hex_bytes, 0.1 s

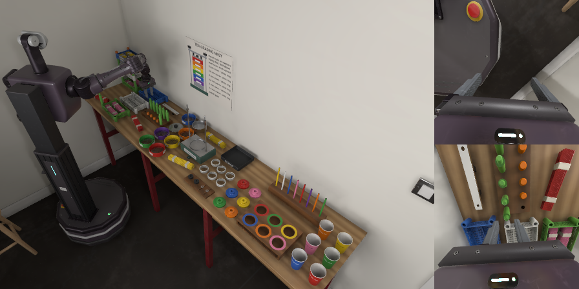R -506 1170 1893, 0 100 0, -75 0 -67, 34. L -1245 1708 1564, 0 100 0, -98 0 21, 110. Base. Camera 2101, 0 66 75, 100 0 0

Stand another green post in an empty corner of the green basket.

7FD8028257FF8017F2B19800800800800800800000800800800
